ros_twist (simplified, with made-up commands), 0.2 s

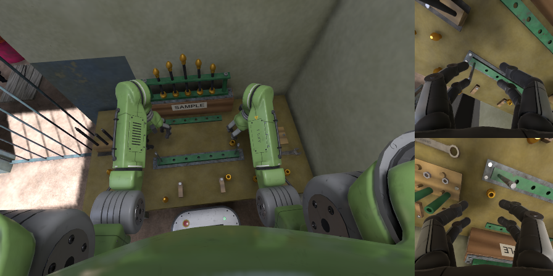R 453 -192 125, 9 3 -100, -32 95 0, 55, tips 18 -35 147, 18 35 146, -18 35 146, -18 -35 146. L 442 155 156, -6 -2 -100, 54 -84 -1, 55, tips 18 36 147, 18 -35 146, -18 -35 146, -18 35 146. Base. Camera 94 -7 839, 43 -5 -90, -11 -99 0

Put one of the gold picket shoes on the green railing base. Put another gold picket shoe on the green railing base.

right_twist: {linear: {x: 0.045, y: 0.094, z: -0.168}, angular: {x: 0.05, y: -0.11, z: 0.45}}
right_gripper: {position: 0.055}
right_thumb: {thumb_x: 0.000, thumb_y: 0.000, thumb_z: 0.000}
right_index: {index_x: 0.000, index_y: 0.000, index_z: 0.000}
right_middle: {middle_x: 0.000, middle_y: 0.000, middle_z: 0.000}
right_ring: {ring_x: 0.000, ring_y: 0.000, ring_z: 0.000}
left_twist: {linear: {x: 0.211, y: 0.068, z: -0.065}, angular: {x: -0.09, y: 0.10, z: -0.61}}
left_gripper: {position: 0.055}
left_thumb: {thumb_x: 0.000, thumb_y: 0.000, thumb_z: 0.000}
left_index: {index_x: 0.000, index_y: 0.000, index_z: 0.000}
left_middle: {middle_x: 0.000, middle_y: 0.000, middle_z: 0.000}
left_ring: {ring_x: 0.000, ring_y: 0.000, ring_z: 0.000}
cmd_vel: {linear: {x: 0.000, y: 0.000}, angular: {z: 0.00}}
